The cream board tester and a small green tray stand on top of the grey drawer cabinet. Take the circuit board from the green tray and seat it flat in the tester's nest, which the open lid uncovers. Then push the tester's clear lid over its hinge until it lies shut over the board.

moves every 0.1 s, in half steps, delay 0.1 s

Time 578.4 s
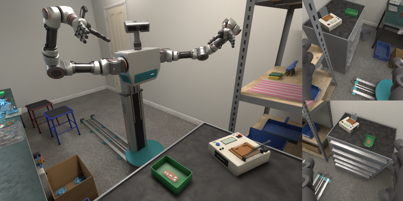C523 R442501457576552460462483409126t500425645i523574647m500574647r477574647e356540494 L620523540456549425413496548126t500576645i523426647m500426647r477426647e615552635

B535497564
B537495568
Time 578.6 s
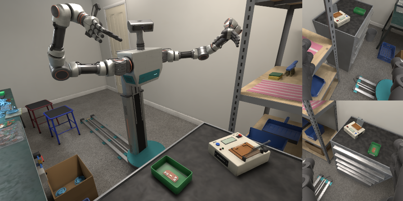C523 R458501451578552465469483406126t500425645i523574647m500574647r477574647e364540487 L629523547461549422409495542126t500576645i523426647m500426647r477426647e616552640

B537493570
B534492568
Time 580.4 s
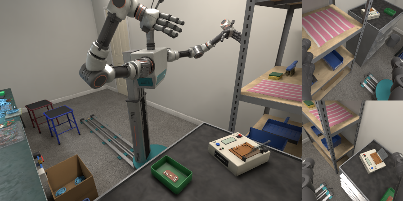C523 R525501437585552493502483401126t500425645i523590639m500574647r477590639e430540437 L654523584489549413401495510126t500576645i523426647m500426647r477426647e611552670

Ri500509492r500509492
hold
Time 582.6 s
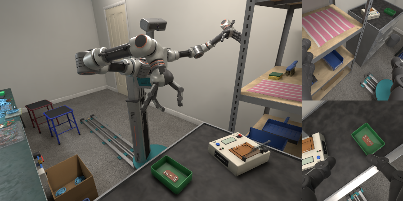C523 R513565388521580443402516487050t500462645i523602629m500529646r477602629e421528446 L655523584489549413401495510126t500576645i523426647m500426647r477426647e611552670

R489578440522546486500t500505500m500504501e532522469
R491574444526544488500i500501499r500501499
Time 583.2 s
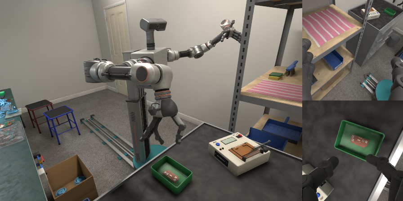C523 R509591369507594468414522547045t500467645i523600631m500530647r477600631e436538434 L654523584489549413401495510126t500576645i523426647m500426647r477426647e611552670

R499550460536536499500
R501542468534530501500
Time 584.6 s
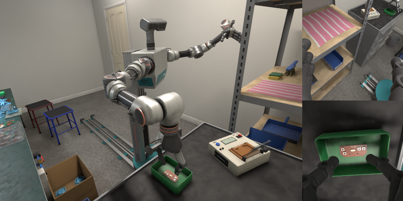C523 R509610361499600500433500574045t500467645i523600632m500530647r477600632e456552425 L654523584489548413401495510126t500576645i523426647m500426647r477426647e611552670

R498534502
R500524500
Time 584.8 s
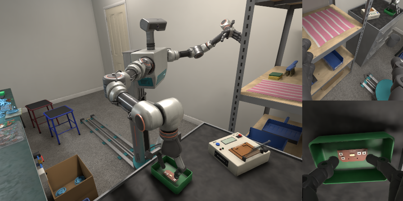C523 R508614361500600500433500574045t500467645i523600632m500530647r477600632e455552425 L654523584489549413401495510126t500576645i523426647m500426647r477426647e611552670

R500516500
R500508500
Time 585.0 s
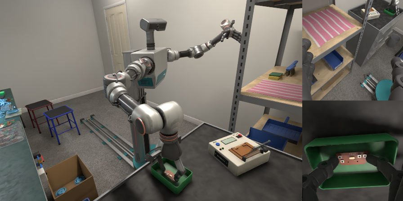C523 R508617361500600500433500574045t500467645i523600632m500530647r477600632e456552425 L655523584489549413401495510126t500576645i523426647m500426647r477426647e611552670

hold
hold
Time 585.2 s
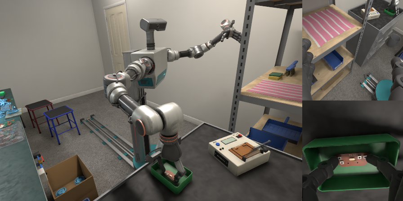C523 R508617361500600500433500574045t500467645i523600632m500530647r477600632e456552425 L654523584489549413401495510126t500576645i523426647m500426647r477426647e611552670

R502502500
Rt500502500i500503497m500497500r500503497
Rt500505500m500495500
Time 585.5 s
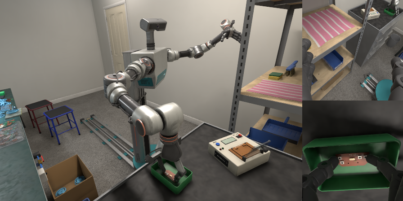C523 R509618361500600500433500574045t500467645i523600632m500530647r477600632e456552425 L654523584489549413401495510126t500576645i523426647m500426647r477426647e611552670

hold
Rt500505500m500501500
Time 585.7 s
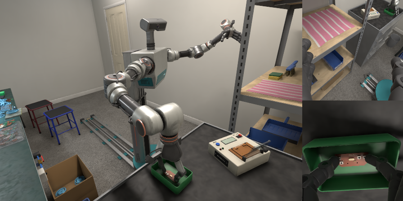C523 R509618361500600500433500574041t500469645i523599632m500528647r477599632e456552425 L655523584489549413401495510126t500576645i523426647m500426647r477426647e611552670

Rt500505500m500501500
R502502500t500505500
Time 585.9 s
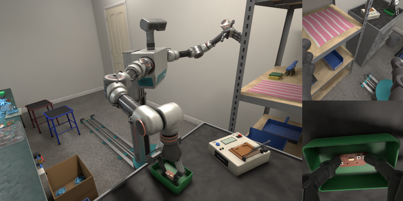C523 R509617361500600500433500574038t500472645i523599632m500527647r477599632e456552425 L654523585489548413401495510126t500576645i523426647m500426647r477426647e611552670

Rt500505500
Rt500504500
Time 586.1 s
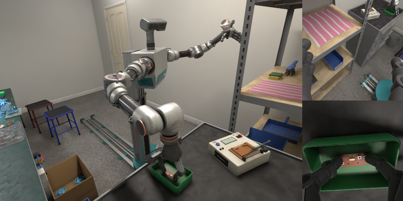C523 R509617361500600500433500574036t500475645i523599632m500528647r477599632e456552425 L654523584489548413401495510126t500576645i523426647m500426647r477426647e611552670

Rt500504500
Rt500501500m500497500
Rt500504499i500501499m500491498r500501499
Ri500498502r500498502
Ri500496503r500496503
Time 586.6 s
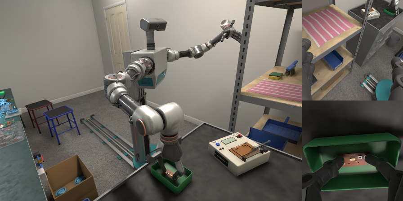C523 R509617361500600500433500574033t500477645i523599633m500527646r477599633e456552425 L654523585489548413401495510126t500576645i523426647m500426647r477426647e611552670

R500496500i500496503r500496503
R500490500i500496503r500496503
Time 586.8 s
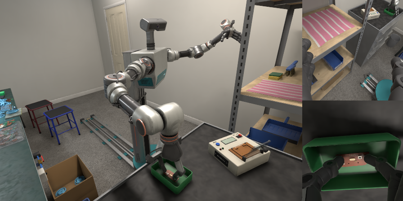C523 R509617361500600500433500574033t500477645i523596635m500527646r477596635e456552425 L654523585489548413401495510126t500576645i523426647m500426647r477426647e611552670

R500486500i500495503r500495503
R500480500
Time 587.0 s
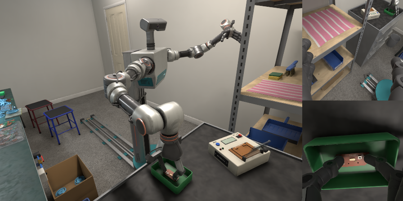C523 R509616361500600500432500574033t500477645i523594636m500527646r477594636e456552425 L655523584489549413401495510126t500576645i523426647m500426647r477426647e611552670

R500468500i500496502r500496502
R498460500i500495503r500495503
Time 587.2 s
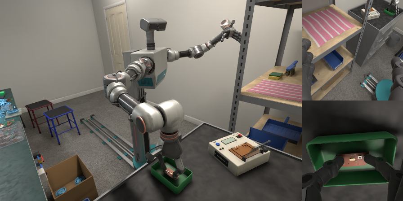C523 R509614362500600500432500574033t500477645i523590639m500527646r477590639e455552425 L654523584489549413401495510126t500576645i523426647m500426647r477426647e611552670

R498464500i500494503r500494503
R500474500
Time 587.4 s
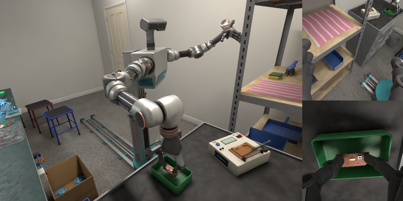C523 R509610362500600500432500574033t500477645i523588640m500527646r477588640e455551425 L655523584489549413401495510126t500576645i523426647m500426647r477426647e611552670

R502488500i500496502r500496502
R500496500
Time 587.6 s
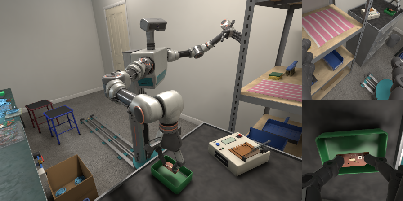C523 R509607362500600500433500574033t500477645i523584642m500527646r477584642e455551425 L654523584489548413401495510126t500576645i523426647m500426647r477426647e611552670

hold
hold
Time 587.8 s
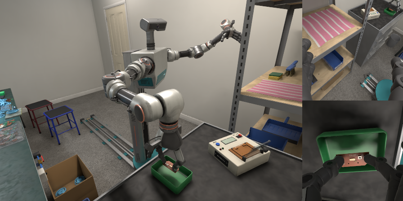C523 R509606362500600500433500574033t500477645i523583643m500527646r477583643e455551425 L655523584489549413401495510126t500576645i523426647m500426647r477426647e611552670

R504496500496496498500
R510492502490490498500
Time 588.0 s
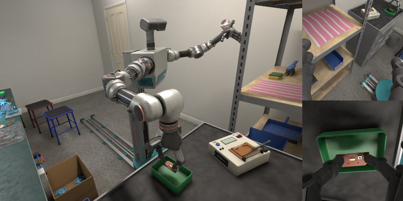C523 R509606361500600499432500574033t500477645i523582643m500527646r477582643e455551425 L654523584489549413401495510126t500576645i523426647m500426647r477426647e611552670

R516486506482482498500
R524480508476476498500
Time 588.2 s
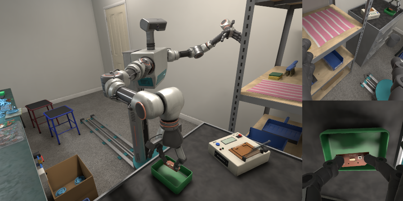C523 R510605362501600494429505570033t500477645i523582643m500527646r477582643e454550425 L654523584489549413401495510126t500576645i523426647m500426647r477426647e611552670

R534474511468470497500
R544472515460466495500
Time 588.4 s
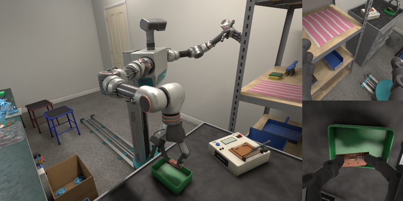C523 R513603362503599484422512561033t500477645i523582643m500527646r477582643e451547427 L654523584489549413401495510126t500576645i523426647m500426647r477426647e611552670

R554474517456464495500
R562476519458462497500e482492508
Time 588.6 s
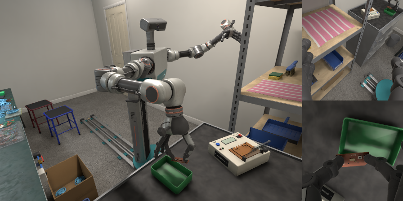C523 R520599364509593465413525543033t500477645i523582643m500527646r477582643e445543429 L654523584489549413401495510126t500576645i523426647m500426647r477426647e611552670

R576478521460460499500
R588480521462460501500
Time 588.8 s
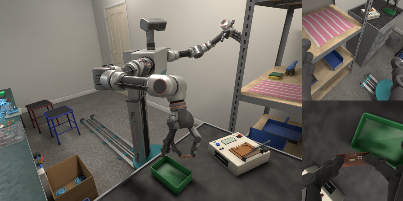C523 R526596366514588455409529530033t500477645i523582643m500527646r477582643e444543429 L654523585489548413401495510126t500576645i523426647m500426647r477426647e611552670

R596484522472460506500
R604486522484460508500
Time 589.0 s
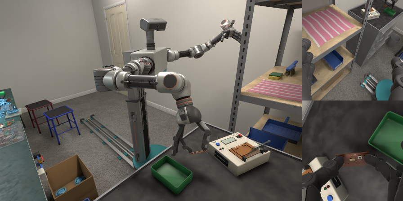C523 R537594368520582446405531511033t500477645i523582643m500527646r477582643e446544429 L654523584489549413401495510126t500576645i523426647m500426647r477426647e611552670

R606492520498462512500
R604498518510464518500
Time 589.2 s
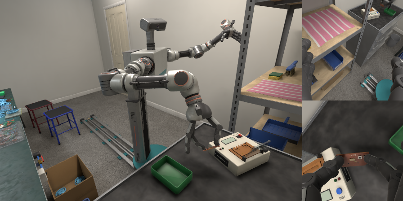C523 R548593371525581446404527495033t500477645i523582643m500527646r477582643e452548426 L654523585489549413401495510126t500576645i523426647m500426647r477426647e611552670

R600504514524466524500
R596508512532468528500
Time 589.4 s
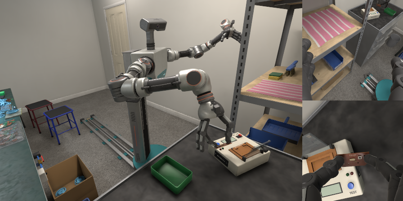C523 R560593372525586455403520483033t500477645i523582643m500527646r477582643e463555423 L654523584489549413401495510126t500576645i523426647m500426647r477426647e611552670

R586514509538472531500
R574518505538476531500
